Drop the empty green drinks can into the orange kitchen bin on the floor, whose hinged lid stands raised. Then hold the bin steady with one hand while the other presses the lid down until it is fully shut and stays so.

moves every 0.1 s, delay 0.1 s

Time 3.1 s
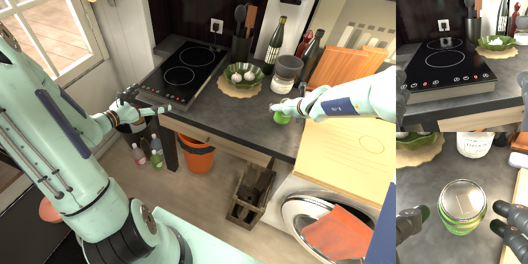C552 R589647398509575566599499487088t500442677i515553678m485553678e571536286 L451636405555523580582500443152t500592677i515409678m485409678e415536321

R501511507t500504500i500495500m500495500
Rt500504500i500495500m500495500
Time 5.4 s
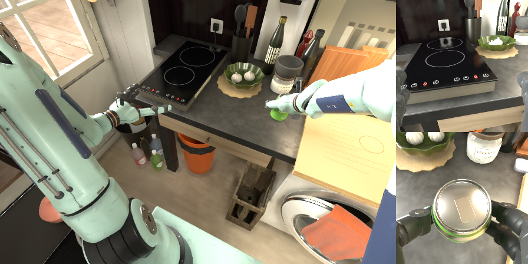C552 R580639395507574567599500489058t500457676i515537678m485538678e564532282 L451636405555523580582500443152t500592677i515409678m485409678e415536321

R457500471500498499500
R458502471499498500500
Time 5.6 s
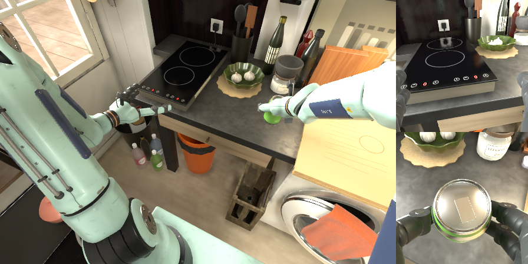C552 R571638389506574567600500491058t500457676i515537678m485538678e561529277 L451636405555523580582500443152t500592677i515409678m485409678e415536321

R457503471499497500500
R457503470500497500500
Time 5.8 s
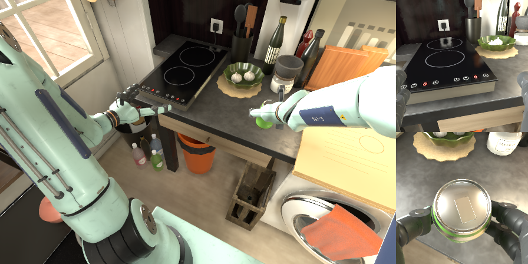C552 R562638383505574567600500492058t500457676i515537678m485538678e557527272 L451636405555523580582500443152t500592677i515409678m485409678e415536321

R457502470500498500500
R458502471499498500500
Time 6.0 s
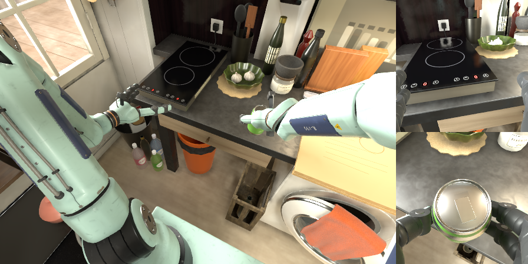C552 R553639376504574567600500494058t500457676i515537678m485538678e556525268 L451636405555523580582500443152t500592677i515409678m485409678e415536321

R458502472499497500500
R461503474500497500500
